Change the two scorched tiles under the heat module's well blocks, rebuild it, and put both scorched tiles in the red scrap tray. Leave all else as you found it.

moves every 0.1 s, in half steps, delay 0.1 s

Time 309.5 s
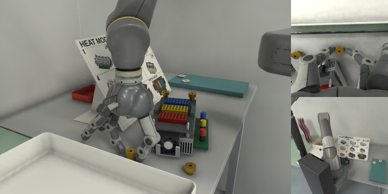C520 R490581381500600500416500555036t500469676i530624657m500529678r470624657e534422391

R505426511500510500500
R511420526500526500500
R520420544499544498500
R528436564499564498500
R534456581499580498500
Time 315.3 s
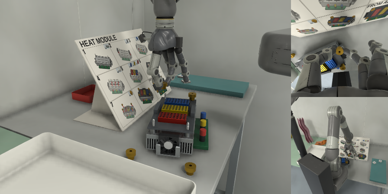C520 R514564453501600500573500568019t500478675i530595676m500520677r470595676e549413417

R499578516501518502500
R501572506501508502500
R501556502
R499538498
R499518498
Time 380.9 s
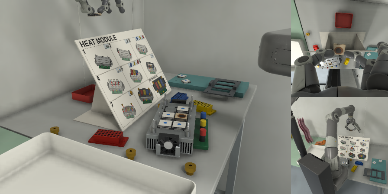C520 R452509475502600502547497588026t500473658i530614665m500523660r470616664e527435414

R447574533
R467594523
R484604513
R494606501
R498606501
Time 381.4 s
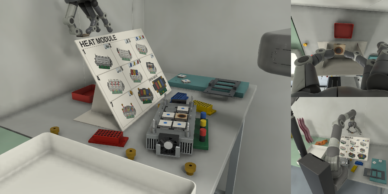C520 R442531481502600501548498588026t500473658i530614665m500523660r470616664e520453422

R501608502e483534488
R500608500
R500606500
R500604500
R501590502
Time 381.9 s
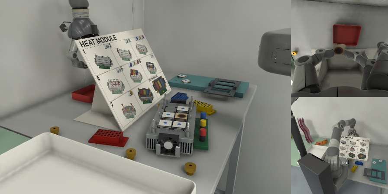C520 R442560481502600502548498588026t500473658i530614665m500523660r470616664e516466422

R500570500
R501542497
R502516499
hold
hold
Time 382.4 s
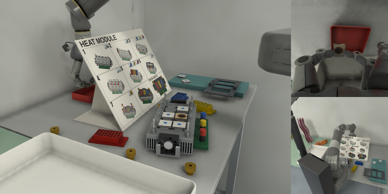C520 R442573481502600502548498588026t500473658i530614665m500523660r470616664e515471423

hold
hold
hold
R496508520503500505500
R492518538505500511500
R493524548506500512500
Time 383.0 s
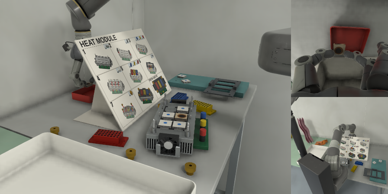C520 R441574484499600503548498588026t500473658i530614665m500523660r470616664e516472425

R492526547508500512500
R493536530
R496542513
R497536504
R500524500
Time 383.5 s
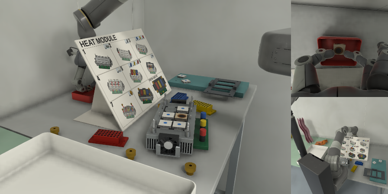C520 R440584492493600507548497588026t500473658i530614665m500523660r470616664e516479429

R502512499
hold
hold
Rt500505497i500505496m500491496r500505496
Rt500502499i500502499m500497499r500502499
